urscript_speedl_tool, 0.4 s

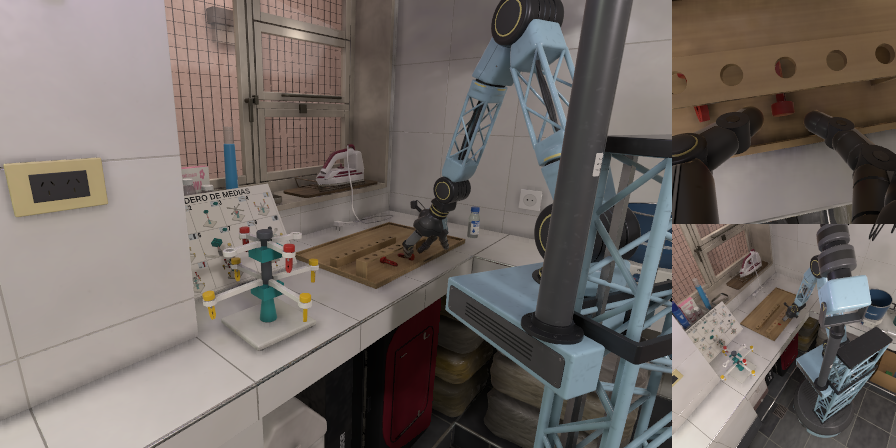R 279 452 1271, -26 86 43, 81 -5 58, 38, tips 0 -32 176, 30 123 158, 0 29 178, -30 123 159. Base. Camera 503, 0 27 96, 100 -1 0

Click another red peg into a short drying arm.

speedl(in_tool([0.000, 0.000, 0.051, 0.00, 0.00, 0.00]), a=5)
rq_move(220)
set_thumb([0.000, 0.023, 0.000])
set_index([0.000, 0.000, 0.000])
set_middle([0.000, -0.025, 0.000])
set_ring([0.000, 0.000, 0.000])
set_base([0.000, 0.000, 0.000])
